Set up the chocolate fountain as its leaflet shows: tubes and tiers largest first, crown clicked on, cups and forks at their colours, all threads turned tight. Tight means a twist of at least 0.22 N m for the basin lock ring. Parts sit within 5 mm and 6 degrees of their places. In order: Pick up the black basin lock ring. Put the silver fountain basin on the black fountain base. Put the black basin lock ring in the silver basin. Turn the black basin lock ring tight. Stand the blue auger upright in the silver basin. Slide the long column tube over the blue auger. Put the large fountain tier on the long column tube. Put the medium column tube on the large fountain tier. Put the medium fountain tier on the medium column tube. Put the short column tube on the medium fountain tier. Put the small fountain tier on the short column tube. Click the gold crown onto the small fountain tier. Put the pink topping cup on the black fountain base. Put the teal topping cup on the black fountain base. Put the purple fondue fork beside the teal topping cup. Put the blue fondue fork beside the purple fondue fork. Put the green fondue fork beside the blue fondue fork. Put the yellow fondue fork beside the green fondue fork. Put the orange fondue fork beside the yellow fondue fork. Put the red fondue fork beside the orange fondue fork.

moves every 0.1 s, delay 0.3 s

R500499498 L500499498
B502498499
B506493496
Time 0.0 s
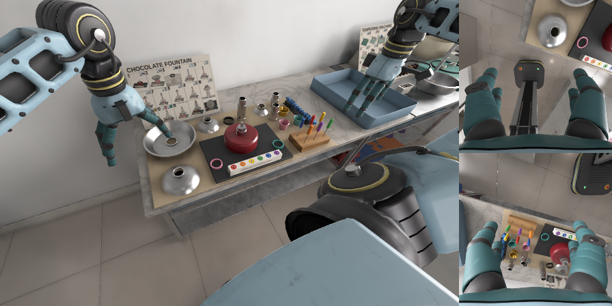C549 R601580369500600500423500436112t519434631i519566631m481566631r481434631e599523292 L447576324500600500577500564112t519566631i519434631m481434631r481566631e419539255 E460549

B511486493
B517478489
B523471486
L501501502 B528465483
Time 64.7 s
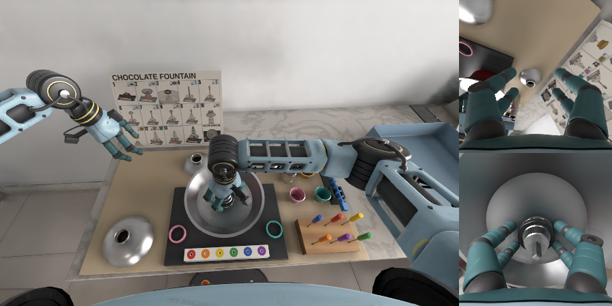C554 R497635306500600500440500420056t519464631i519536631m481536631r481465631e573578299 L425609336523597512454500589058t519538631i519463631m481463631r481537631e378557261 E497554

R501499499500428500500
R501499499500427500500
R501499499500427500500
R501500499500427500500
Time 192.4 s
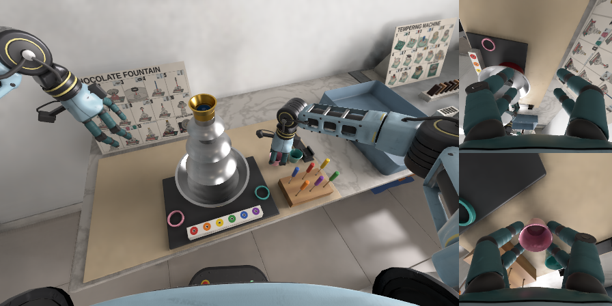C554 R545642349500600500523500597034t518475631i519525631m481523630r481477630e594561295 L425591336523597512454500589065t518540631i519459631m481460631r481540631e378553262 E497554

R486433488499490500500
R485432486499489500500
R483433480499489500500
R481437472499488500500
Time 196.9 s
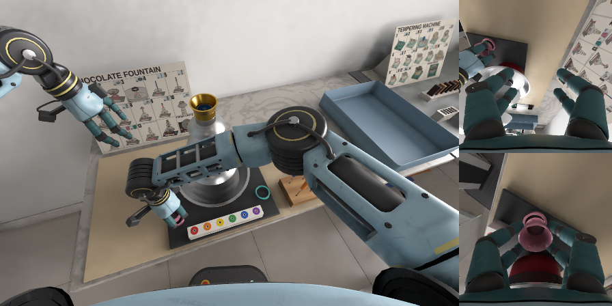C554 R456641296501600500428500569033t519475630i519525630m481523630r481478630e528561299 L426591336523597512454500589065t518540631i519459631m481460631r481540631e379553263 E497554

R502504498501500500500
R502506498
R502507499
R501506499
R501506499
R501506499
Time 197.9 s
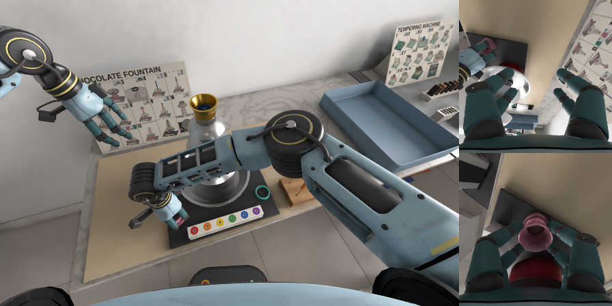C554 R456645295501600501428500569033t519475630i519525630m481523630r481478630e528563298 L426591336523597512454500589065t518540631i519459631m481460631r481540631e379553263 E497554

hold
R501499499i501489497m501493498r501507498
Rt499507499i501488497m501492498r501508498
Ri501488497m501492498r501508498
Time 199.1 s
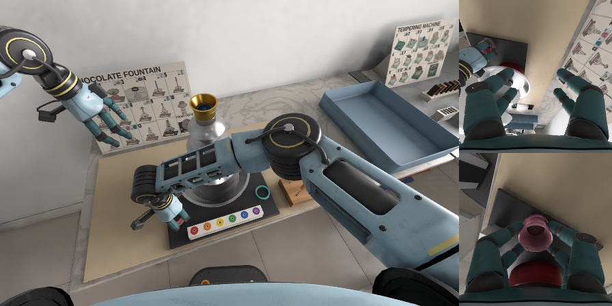C554 R457647295501600501428500569036t518474630i519526631m481524630r481477630e527564298 L426591336523597512454500589065t518540631i519459631m481460631r481540631e379553263 E497554

R501492499t500490500i500510500m500512500r500488500
R501482500m500512500
R503470500500502500500t500494501m500508501r500491501
R505460501500506500500
R508450502500512500500
R512442505500519500500
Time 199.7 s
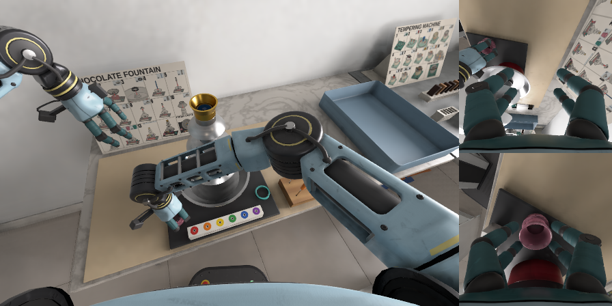C554 R457643295501600501428500569053t518465630i519534631m481534631r481467630e529561299 L426591336523597512454500589065t518540631i519459631m481460631r481540631e379553263 E497554

R514437506500523500500
R516434507500525500500
R516432507500526500500
R517431507499526500500
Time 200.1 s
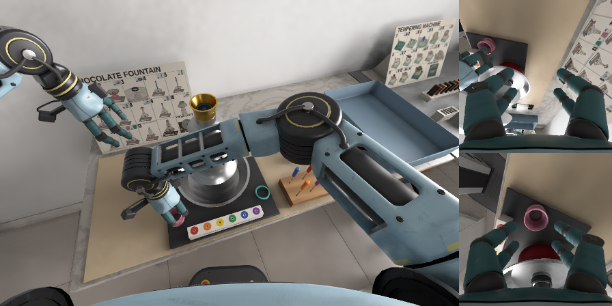C554 R459627297500600502439499579056t518464631i519536631m481536631r481464631e534552302 L426591336523597512454500589065t518540631i519459631m481460631r481540631e379553263 E497554

R517431507499526499500
R517432506499527499500
R520433505499528499500
R524434504500529500500
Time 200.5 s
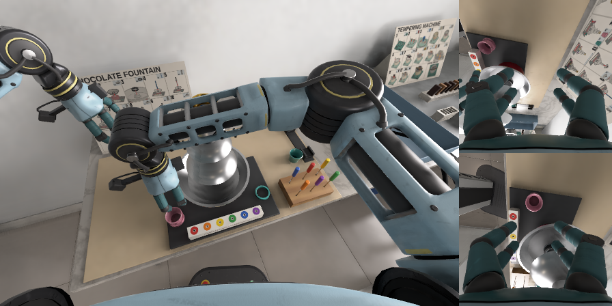C554 R464605299500600501464499593056t518464631i519536631m481536631r481464631e541541303 L425591336523597512454500589065t518540631i519459631m481460631r481540631e379553263 E497554

R532439501500531500500
R541445497499533500500
R551456491499535499500
R559467487499535499500
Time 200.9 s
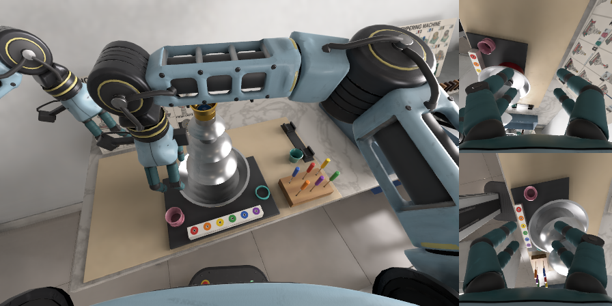C554 R471583301500600501495499600056t518464631i519536631m481536631r481464631e549531303 L425591336523597512454500589065t518540631i519459631m481460631r481540631e379553263 E497554

R564480483499533499500e559487491
R567491480499531499500e563492487
R568500478499529499500
R567506477499528499500
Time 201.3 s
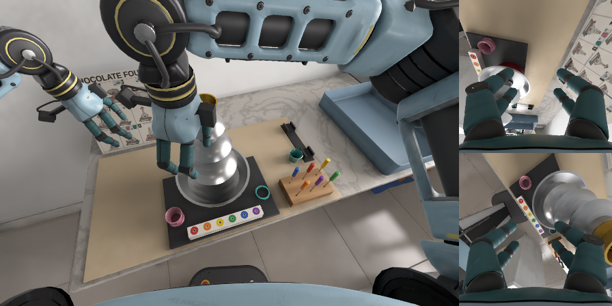C554 R487569299499600501534499594056t518464631i519536631m481536631r481464631e565524301 L425591336523597512454500589065t518540631i519459631m481460631r481540631e378553263 E497554

R552507481499521499500
R531505488499513499500
hold
hold
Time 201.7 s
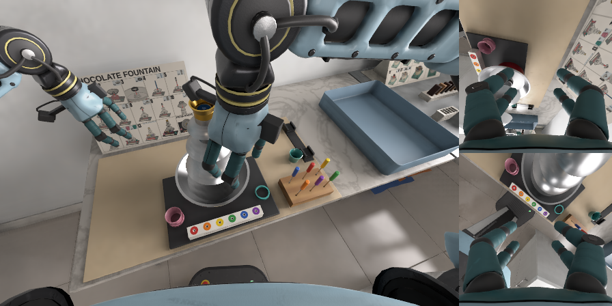C554 R508568292499600501562500578056t518464631i519536631m481536631r481464631e586524295 L425590336523597512454500589065t518540631i519459631m481460631r481540631e378553263 E497554

R501500499
hold
R508500497499503500500
R528503492500511500500
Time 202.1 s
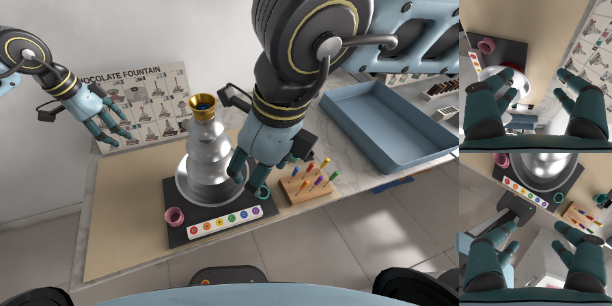C554 R513569290500600501568500573056t518464631i519536631m481536631r481464631e589525294 L425591336523597512454500589065t518540631i519459631m481460631r481540631e378553263 E497554

R548507490500520500500
R562510493500527500500e559516461
R566512502499532500500
R563513517499535500500
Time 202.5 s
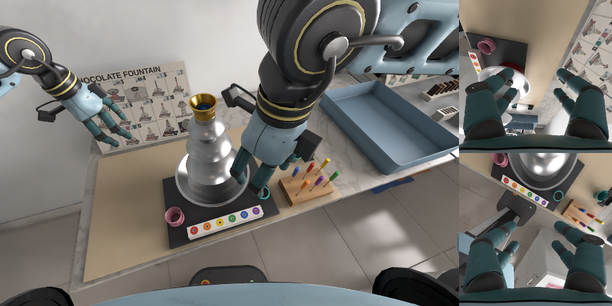C554 R518570289500600500573500569056t518464631i519536631m481536631r481464631e596526290 L425591336523597512454500589065t518540631i519459631m481460631r481540631e379553262 E497554

R556513531499536499500
R545513545500535499500
R536512555500533499500
R527511562500531499500
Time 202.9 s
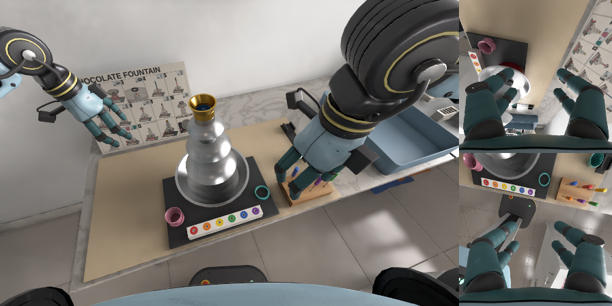C554 R538574292499600500592501538056t518464631i519536631m481536631r481464631e613535275 L425591336523597512454500589065t518540631i519459631m481460631r481540631e378553263 E497554

R522510565501529499500e492502512
R519510566501527499500
R517512566502527499500
R517516565502528499500
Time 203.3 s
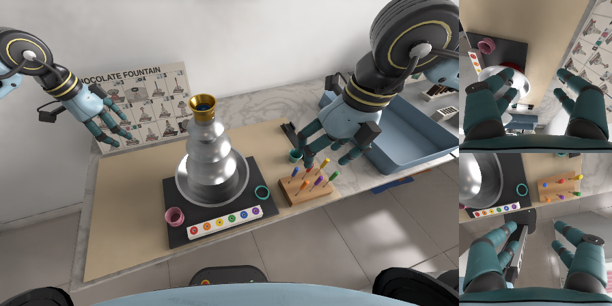C554 R549578310498600498600502502056t518464631i519536631m481536631r481464631e615539274 L425591336523597512454500589065t518540631i519459631m481460631r481540631e378553263 E497554

R517522563502530499500
R517532558501531499500
R516540552501532499500
R515550544502533499500
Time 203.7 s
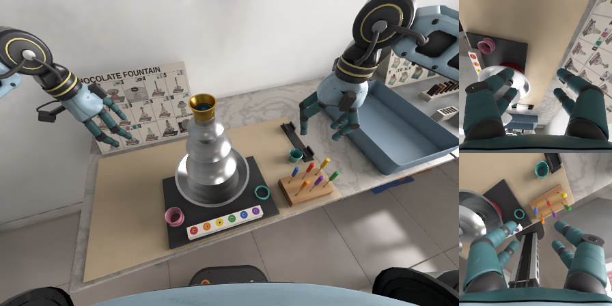C554 R555582331499600499596501471056t518464631i519536631m481536631r481464631e610539281 L425591336523597512454500589065t518540631i519459631m481460631r481540631e378553263 E497554

R514556535502532499500e488515514
R513563525502531499500
R511566517502529499500
R510568510502528499500
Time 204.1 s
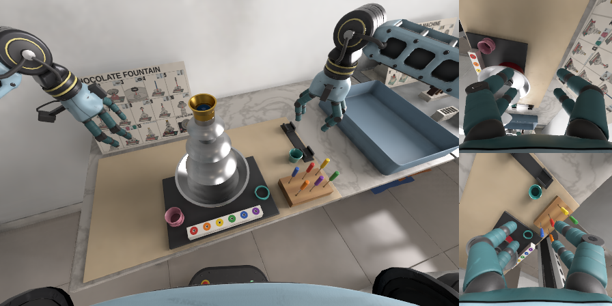C554 R560595348499600498579500438056t518464631i519536631m481536631r481464631e605544287 L425591336523597512454500589065t518540631i519459631m481460631r481540631e378553262 E497554

R509567506502526500500
R508563504501524500500
R507556503501521500500
R506546502501517500500
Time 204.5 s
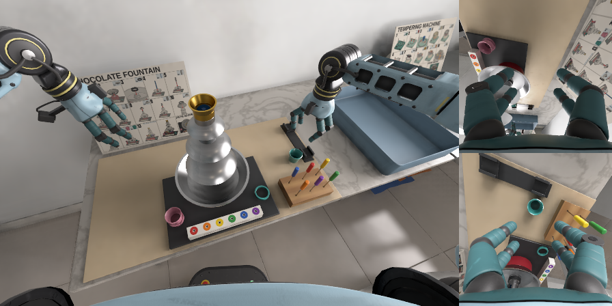C554 R564617354500600499554500416056t518464631i519536631m481536631r481464631e603551290 L425591336523597512454500589065t518540631i519459631m481460631r481540631e378553262 E497554

R505534501501513500500
R503521500501508500500
hold
hold
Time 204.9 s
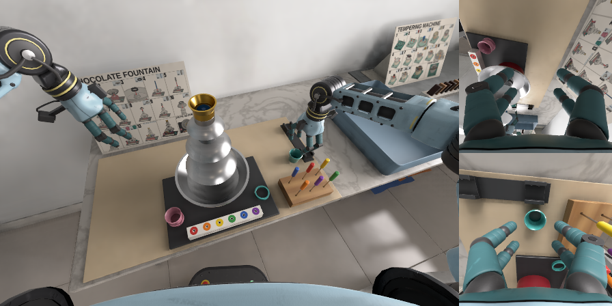C554 R566635356499600499534500406056t518464631i519536631m481536631r481464631e601557291 L425591336523597512454500589065t518540631i519459631m481460631r481540631e378553262 E497554

hold
hold
hold
hold
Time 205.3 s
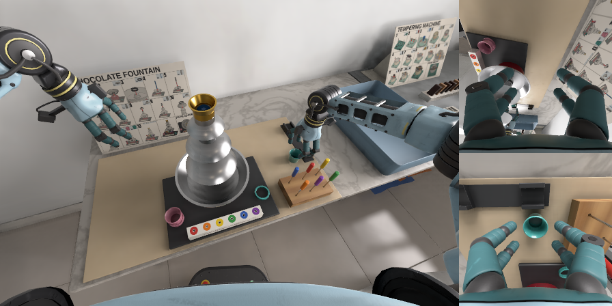C554 R567639356499600500529500404056t518464631i519536631m481536631r481464631e600558291 L425591336523597512454500589065t518540631i519459631m481460631r481540631e378553262 E497554

R499499499
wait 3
R500507498
R499514498500501499500
R499520498
R499521498
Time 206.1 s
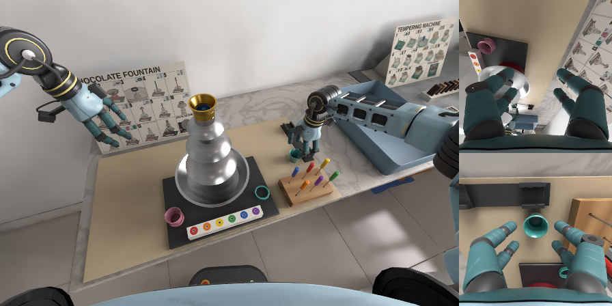C554 R566639356499600500529500404056t518464631i519536631m481536631r481464631e600559291 L425591336523597512454500589065t518540631i519459631m481460631r481540631e378553262 E497554

R499521498
R500520498
R500514499
R500508499
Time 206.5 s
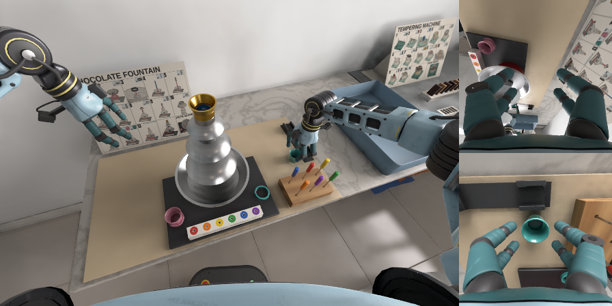C554 R566645356500600500528500404056t518464631i519536631m481536631r481464631e598562292 L425591336523597512454500589065t518540631i519459631m481460631r481540631e378553262 E497554

hold
hold
hold
Rt500506500i500494501m500494500r500506500
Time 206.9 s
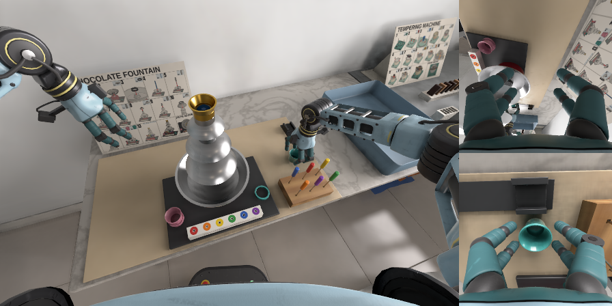C554 R566650356500600500528500404056t518464631i519536631m481536631r481464631e597563293 L425591336523597512454500589065t518540631i519459631m481460631r481540631e378553262 E497554

Rt500512500i500488501m500488500r500512500
Rt500512500m500488500r500512500
Rt500511500i500488500m500489500r500512500
Rt500504499i500494499m500494499r500506499
Rt500507498i500489497m500489497r500510497
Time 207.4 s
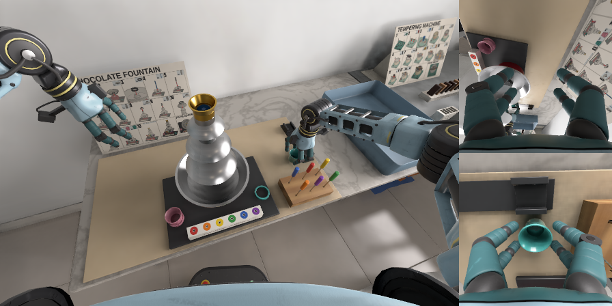C554 R566650356500600500528500404041t518472631i519529631m481529632r481470631e597563293 L425591336523597512454500589065t518540631i519459631m481460631r481540631e378553262 E497554

Rt500511496i500483494m500483494r500516494
Rt500509497i500486495m500486495r500513496
R500498499t500507498i500489497m500490497r500509498
R500490499i500490497
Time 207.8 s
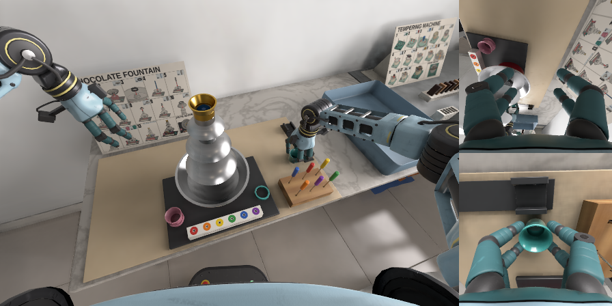C554 R566650356500600500528500404032t518476631i519524631m481524631r481477631e597563293 L425591336523597512454500589065t518540631i519459631m481460631r481540631e378553262 E497554

R498482498e502489501
R492478496500502500500r500509497
R483479493500504500500
R470484489500508500500
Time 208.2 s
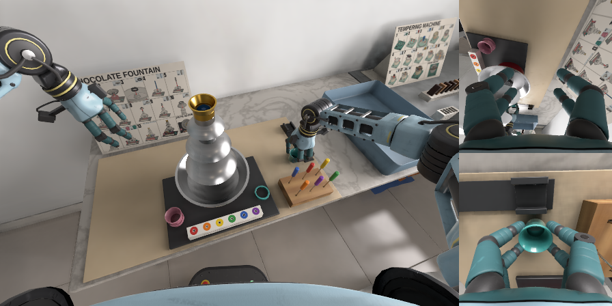C554 R566648356500600500528500404031t519476631i519524631m481523631r481477631e598562292 L425591336523597512454500589065t518540631i519459631m481460631r481540631e378553262 E497554

R458489485500511500500
R448493479500514500500
R443494473500516500500t500509498i500487496m500487496r500511497
R445494464500517500500t500510497i500485495m500486495r500513496
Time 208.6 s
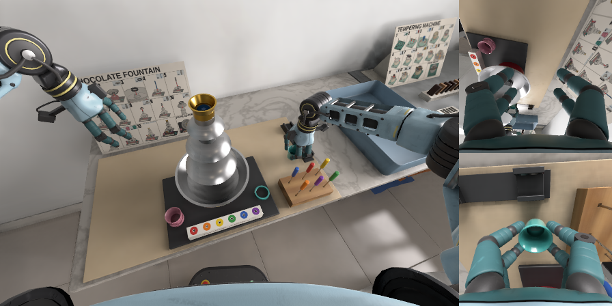C554 R559642354500600501522500403031t519477631i519524631m481523631r481477631e597559293 L425591336523597512454500589065t518540631i519459631m481460631r481540631e378553262 E497554

R452494454499518501500i500484495m500485495r500514496
R463495445499518501500
R472495440499518501500
R480496442499516501500e507496496
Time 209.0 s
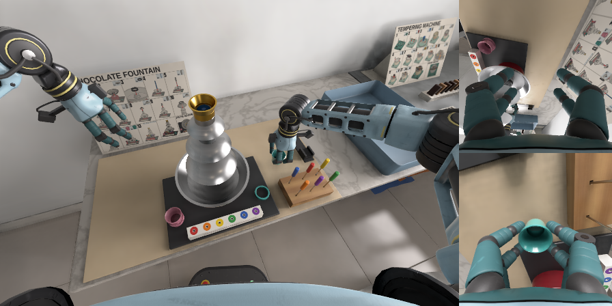C554 R541640344501600501504501400031t519477631i519524631m481522631r481477631e594558296 L425591336523597512454500589065t518540631i519459631m481460631r481540631e378553262 E497554

R486497448499513501500e506499496
R491503460499510500500e505501497
R494508471499507500500e501504499
R497509483
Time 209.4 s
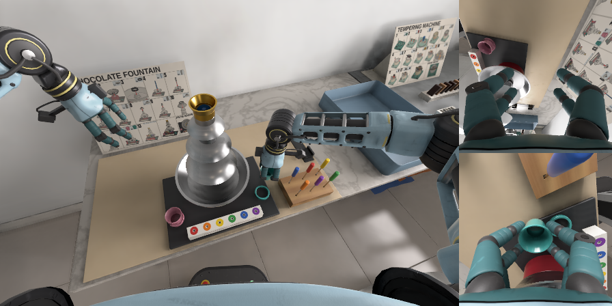C554 R531639326500600501485501401030t519477631i519524631m481522631r481478631e596557294 L425591336523597512454500589065t518540631i519459631m481460631r481540631e378553262 E497554

R499505492t499507498i501490497m501491497r501508497
hold
Ri501490497
Ri501490497r501508498
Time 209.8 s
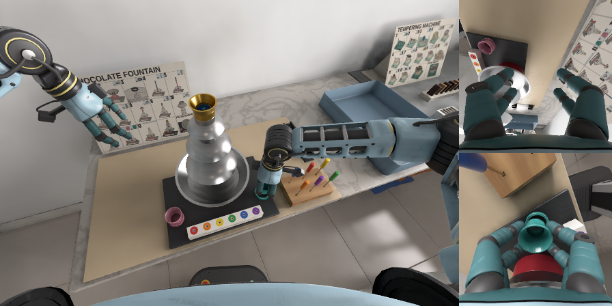C554 R529641317500600500477501403031t519477631i519524631m481522631r481478631e597558294 L425591336523597512454500589065t518540631i519459631m481460631r481540631e378553263 E497554

hold
R501501499
R501503499
R501506500
R500507500
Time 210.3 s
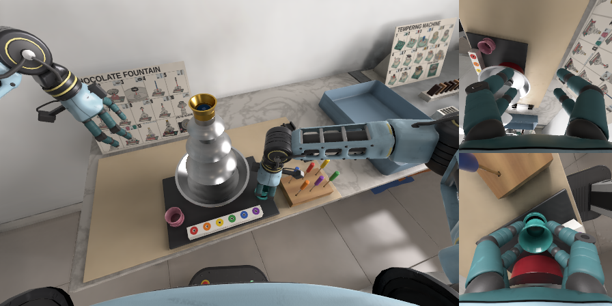C554 R529641317500600500477500403031t519477631i519524631m481523630r481477630e597559294 L425591336523597512454500589065t518540631i519459631m481460631r481540631e378553262 E497554

R500507500
R500507499
R501507499
R501507499
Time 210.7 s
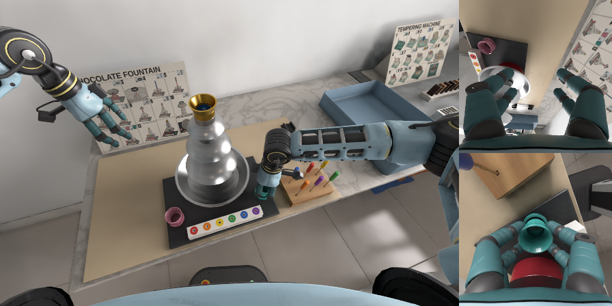C554 R529643317500600500477500403031t519477631i519524631m481523630r481477630e596560294 L425591336523597512454500589065t518540631i519459631m481460631r481540631e378553262 E497554

R501507499
R500507499
R500506499
R501504499
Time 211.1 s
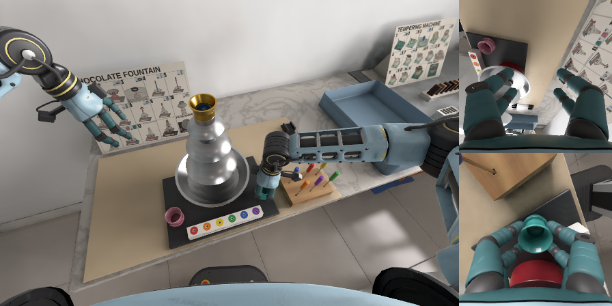C554 R529646317500600500477500403031t519477631i519524631m481523630r481477630e596561294 L425591336523597512454500589065t518540631i519459631m481460631r481540631e378553262 E497554

R501502499
R501499499i501489497m501490498r501509498
Rt500508498i501488497m501489498r501510498
Ri501488497m501489497r501510497
Ri501488497m501489497r501510497
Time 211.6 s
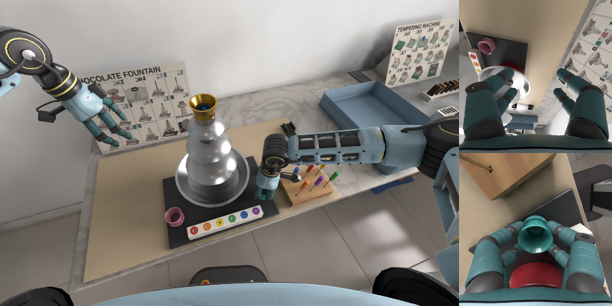C554 R529647317500600500477500403031t519476631i519524630m481523630r481477630e595562295 L425591336523597512454500589065t518540631i519459631m481460631r481540631e378553263 E497554

R501500499i501488497m501489497r501510497
hold
Rt500506498i501491498m501492498r501507498
R501499499t500502499i500497499m500497499r500503499
Rt500499500i500501500m500501500r500499500
Rt500497500i500503500m500503500r500497500
R501497499t500495500i500505500m500505500r500495500
R501489499t500488500i500512500m500513500r500487500
R502479499500499500500i500510500m500511500
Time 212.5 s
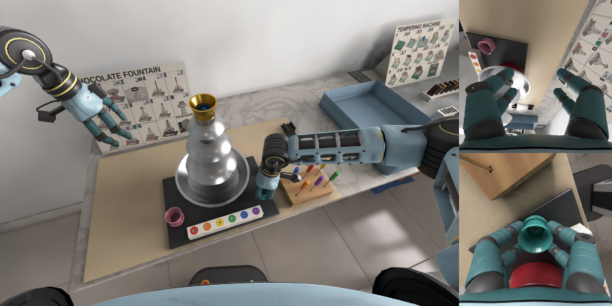C554 R529647317500600500477500403034t519475630i519525631m481524631r481476630e595562294 L425591336523597512454500589065t518540631i519459631m481460631r481540631e378553262 E497554

R503468499500493502500t500494500i500506500r500492500
R506459499500485503500m500503500r500497500
R510452499500473506500
R516448498500463508500
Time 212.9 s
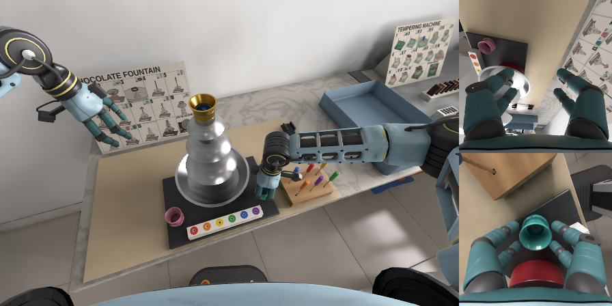C554 R529643317500600500478500403054t519464631i519535631m481535631r481465631e597559294 L425591336523597512454500589065t518540631i519459631m481460631r481540631e378553262 E497554

R525449498499455509500
R534453497497452510500
R545459497496451510500
R554465497495452509500
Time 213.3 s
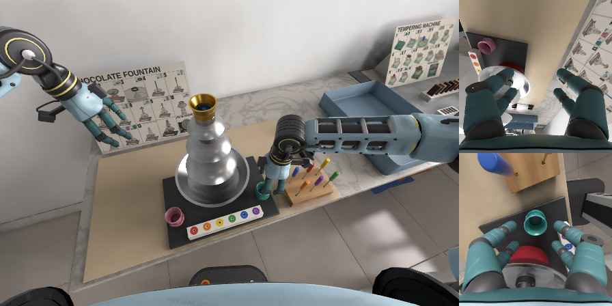C554 R533627317493600499509500400055t519464631i519536631m481536631r481464631e606552287 L425591336523597512454500589065t518540631i519459631m481460631r481540631e378553262 E497554

R560474497494452508500
R562483497492452507500
R556494497492455506500e509499484
R547504497492459505500e502500494
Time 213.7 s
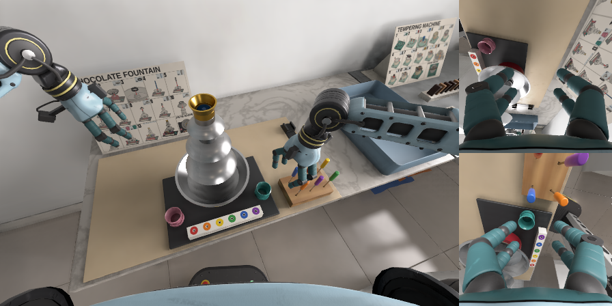C554 R547614316486598490560500420055t519464631i519536631m481536631r481464631e616550274 L425591336523597512454500589065t518540631i519459631m481460631r481540631e378553263 E497554

R535510498493466503500
R526512498494473501500
R515509498496483500500
hold
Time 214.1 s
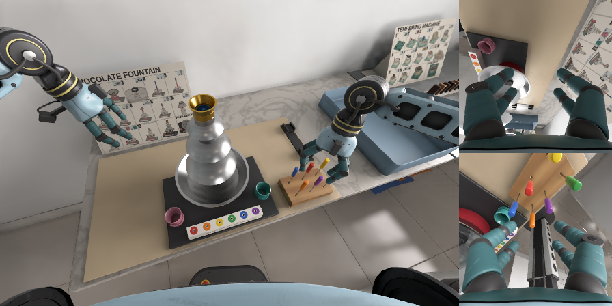C554 R565613315488596474591501458055t519464631i519536631m481536631r481464631e619551270 L425591336523597512454500589065t518540631i519459631m481460631r481540631e378553263 E497554

hold
R501500499
hold
hold
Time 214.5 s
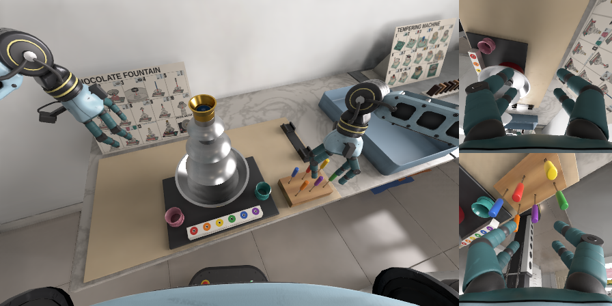C554 R570615315492594468597500476055t519464631i519536631m481536631r481464631e618551271 L425591336523597512454500589065t518540631i519459631m481460631r481540631e378553262 E497554

R499508496t500512500i500488500m500488500r500512500
R497516494501500501500
R497523491t500512500i500488500m500488500r500512500
R497523491t500502500i500496500m500496500r500504500
R498517493t500506499i500491498m500490498r500509498
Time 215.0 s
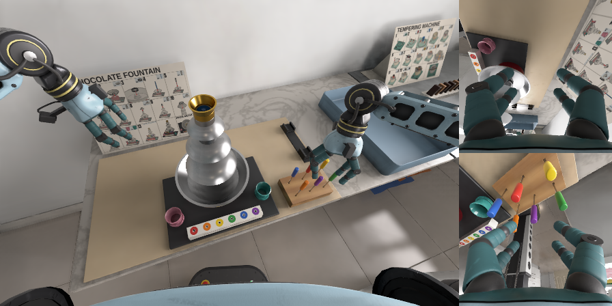C554 R570617314493594468597500477045t519470631i519531631m481531631r481468631e618552271 L425591336523597512454500589065t518540631i519459631m481460631r481540631e378553262 E497554

Rt500501500i500498500m500498500r500502500
Rt500505499i500492498m500492498r500507498
Rt500501500i500498500m500498500r500501500
Rt500499501i500502501m500502501r500499501
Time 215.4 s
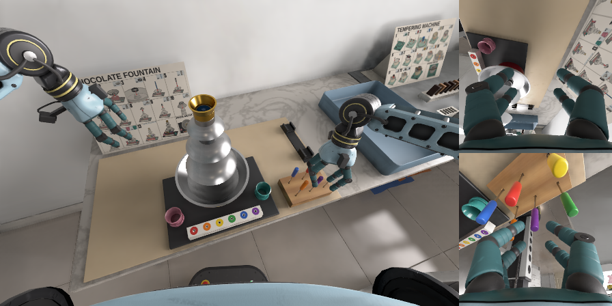C554 R569624312492595469597501477027t519478630i519521630m481521630r481478630e618553270 L425591336523597512454500589065t518540631i519459631m481460631r481540631e378553263 E497554

hold
Rt500503501i500497501m500497501r500502501
Rt500505500i500496500
Rt500505500i500495500m500495500r500504500
Rt500505500i500495500m500495500r500504500
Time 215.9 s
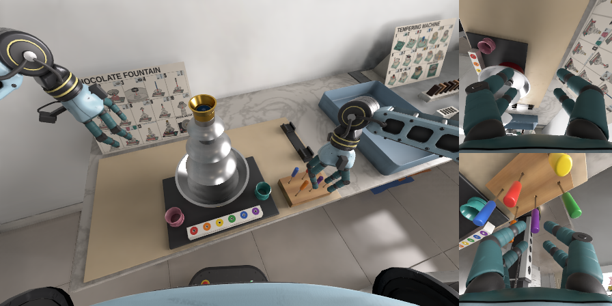C554 R569624312492595469597501477025t519479631i519520631m481520631r481479631e619553270 L425591336523597512454500589065t518540631i519459631m481460631r481540631e378553263 E497554

Rt500505500m500495500r500504500
Rt500505500i500495500m500495500r500504500
Rt500505500i500495500m500495500r500504500
Rt499500500i500500499m500495500r500504500
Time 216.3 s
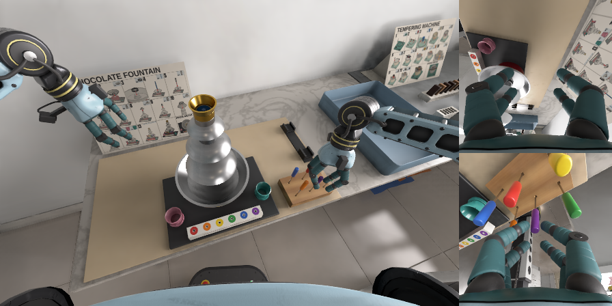C554 R569624312492595469597501477012t519486631i519514631m481514631r481484631e619553270 L425591336523597512454500589065t518540631i519459631m481460631r481540631e378553263 E497554

Ri500500499m500495500r500504501
Rm500495500r500504500
Rm500496500r500505500
Rr500506500
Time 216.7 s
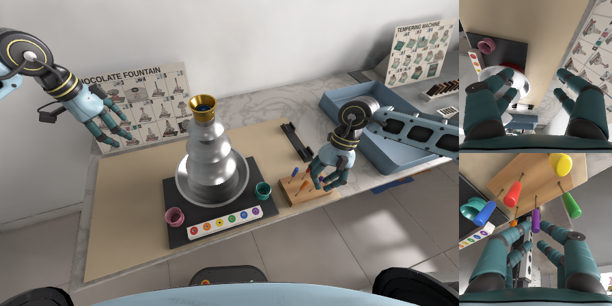C554 R569624312492595469597501477011t518487632i519514631m481508631r481488631e619553270 L425591336523597512454500589065t518540631i519459631m481460631r481540631e378553263 E497554

Rt500501500r500503500
Rt500506498i500493498m500492496r500507497
Rt500511495i500486494m500485491r500513492
Rt500513494i500481491m500480488r500518489
R500495499i500481491m500481489
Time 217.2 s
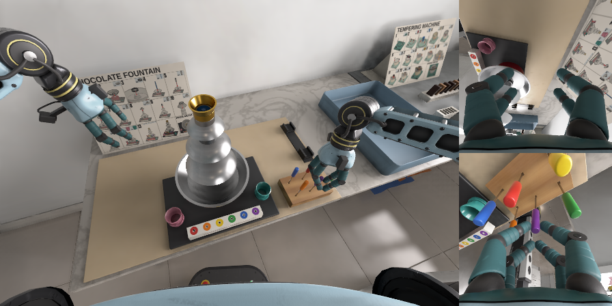C554 R569624312492595469597501477011t518487632i519514631m481506632r481492632e619553270 L425591336523597512454500589065t518540631i519459631m481460631r481540631e378553263 E497554

R500487499m500482490
R500479499
R500474498
R499471498
